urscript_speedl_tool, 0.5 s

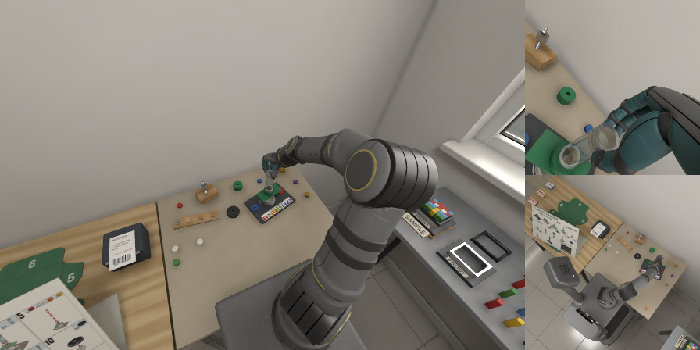R 26 576 531, -4 100 1, -54 -3 84, 24, tips 10 19 104, 18 56 105, 3 55 105. Base. Camera 749, 0 74 67, 100 0 0

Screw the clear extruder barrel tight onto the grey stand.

speedl(in_tool([0.000, -0.001, 0.002, -0.03, -0.03, 0.79]), a=5)
rq_move(226)
set_thumb([0.000, 0.000, 0.000])
set_index([0.000, 0.000, 0.000])
set_middle([0.000, 0.000, 0.000])
set_base([0.000, 0.000, 0.000])
